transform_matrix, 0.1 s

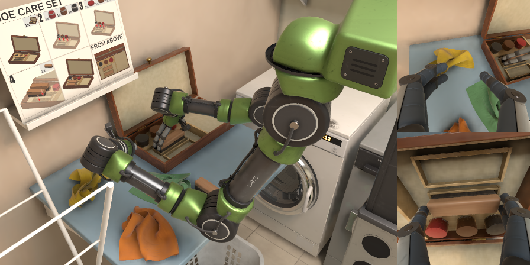R 689 -17 930, 23 -1 -97, 1 100 0, 126, tips 0 -76 145, 12 74 147, -12 73 147. L 640 278 1053, 69 -28 -67, -35 -94 3, 59, tips 0 39 146, 12 -38 146, -12 -37 146. Base. Camera -179 808 1815, 53 -61 -59, -75 -66 -1
right matrix: -0.974 0.007 0.227 0.689 0.006 1.000 -0.006 -0.017 -0.227 -0.005 -0.974 0.930; gripper: 0.126; thumb: 0.000 -0.076 0.145; index: 0.012 0.074 0.147; middle: -0.012 0.073 0.147
left matrix: 0.635 -0.348 0.690 0.640 -0.213 -0.937 -0.276 0.278 0.742 0.028 -0.669 1.053; gripper: 0.059; thumb: 0.000 0.039 0.146; index: 0.012 -0.038 0.146; middle: -0.012 -0.037 0.146
base: 0.000 0.000 0.000

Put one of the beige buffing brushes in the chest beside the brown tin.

right matrix: -0.974 0.007 0.227 0.689 0.006 1.000 -0.006 -0.017 -0.227 -0.005 -0.974 0.939; thumb: 0.000 -0.075 0.145; index: 0.012 0.073 0.147; middle: -0.012 0.072 0.148
left matrix: 0.635 -0.348 0.690 0.640 -0.214 -0.937 -0.276 0.278 0.742 0.028 -0.670 1.053
